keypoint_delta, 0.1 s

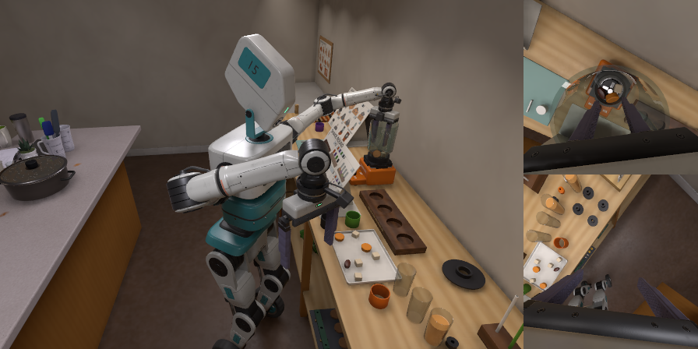R 101 571 588, 0 100 0, -83 0 -56, 128. L 572 707 1477, -1 100 0, 66 0 -76, 51. Base. Camera 932, -1 51 86, 100 2 0

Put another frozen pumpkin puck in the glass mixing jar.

R500500500 L500466500501500499501500499 B500500500
